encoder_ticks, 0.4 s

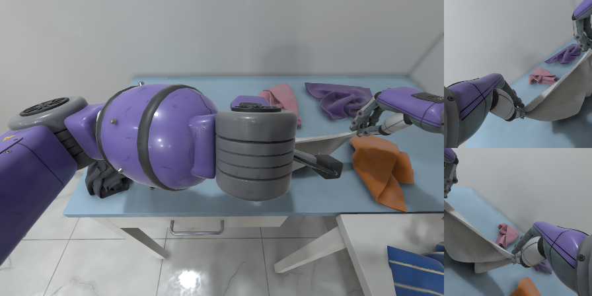R joints 80 99 -58 135 54 -35 45, 453 -297 976, 28 7 -96, 93 24 28, 0, tips 15 42 124, 22 55 126, 3 51 124, -13 47 122. L joints 100 13 -79 132 22 -115 87, 430 -60 977, 29 -3 -96, -95 10 -29, 0, tips 15 -37 125, 21 -51 126, 4 -51 126, -13 -47 122. Torso joints 391. Base. Head 0 52. Camera 174 0 1264, 62 0 -78, 0 -100 0
2958,3169,1384,3590,2657,1648,2559,0,15,42,124,22,55,126,3,51,124,-13,47,122,3183,2196,1146,3544,2298,738,3033,0,15,-37,125,21,-51,126,4,-51,126,-13,-47,122,391,0,0,2048,2047,2636

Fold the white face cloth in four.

3014,3123,1445,3620,2627,1550,2640,0,19,74,108,19,34,117,5,42,120,-13,48,122,3311,2258,1147,3561,2370,773,3067,0,19,-73,107,19,-30,116,5,-42,121,-13,-47,122,391,0,0,2048,2047,2635
